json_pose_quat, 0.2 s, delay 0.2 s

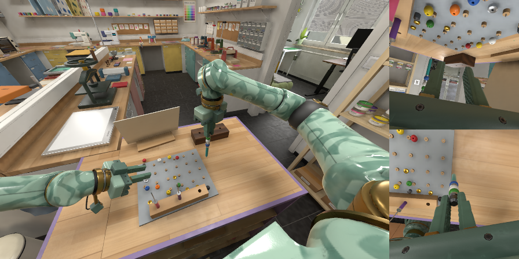R 449 -244 218, -1 0 -100, 23 -97 0, 13. L 446 18 129, 23 -79 -57, 96 29 -1, 30. Base. Head -25 41. Camera 136 -37 552, 69 -32 -65, -43 -90 0
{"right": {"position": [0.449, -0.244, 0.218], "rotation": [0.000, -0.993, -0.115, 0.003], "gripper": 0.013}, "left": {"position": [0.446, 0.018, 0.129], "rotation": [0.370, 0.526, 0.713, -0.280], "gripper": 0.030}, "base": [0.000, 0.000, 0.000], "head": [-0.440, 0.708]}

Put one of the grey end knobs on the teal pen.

{"right": {"position": [0.485, -0.257, 0.221], "rotation": [0.001, -0.931, -0.365, -0.001], "gripper": 0.000}, "left": {"position": [0.471, -0.076, 0.140], "rotation": [0.376, 0.519, 0.718, -0.273]}}
